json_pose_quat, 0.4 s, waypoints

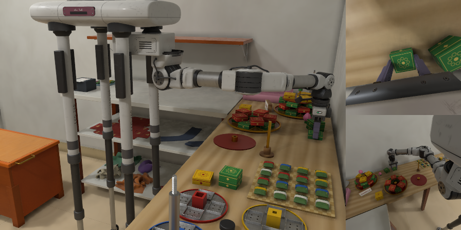R 855 117 20, 0 0 -100, 9 100 0, 54. Base. Camera 654 -1218 479, -29 91 -30, 95 31 1
{"arm": {"position": [0.855, 0.117, 0.020], "rotation": [0.002, 0.046, 0.999, -0.002], "gripper": 0.054}, "base": [0.000, 0.000, 0.000]}

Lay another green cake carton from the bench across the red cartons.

{"arm": {"position": [0.816, 0.123, 0.070], "rotation": [0.002, 0.110, 0.994, -0.002], "gripper": 0.052}}
